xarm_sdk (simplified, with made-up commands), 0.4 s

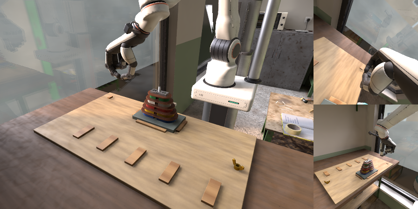R 518 -290 121, 1 -2 -100, -1 -100 2, 0, tips 25 50 154, 27 78 157, 9 63 96, -14 58 85, -31 57 77. Base. Camera 1054 184 380, -77 -44 -47, -51 86 1
arm.set_servo_cartesian([518.2, -289.5, 120.8, 179.1, -0.6, -0.7])
arm.set_gripper_position(0)
arm.move_thumb(24.5, 50.5, 154.4)
arm.move_index(26.7, 78.0, 156.5)
arm.move_middle(8.8, 62.8, 96.1)
arm.move_ring(-14.4, 58.0, 85.0)
arm.move_little(-30.8, 57.0, 77.2)
base.move(0.0, 0.0, 0.0)

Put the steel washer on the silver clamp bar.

arm.set_servo_cartesian([533.4, -180.8, 154.2, 180.0, -0.1, 0.2])
arm.move_thumb(25.1, 54.7, 152.6)
arm.move_index(27.2, 74.2, 154.7)
arm.move_middle(8.8, 62.9, 96.1)
arm.move_ring(-14.2, 58.1, 85.4)
arm.move_little(-30.3, 56.9, 77.3)
base.move(0.0, -0.2, 0.0)
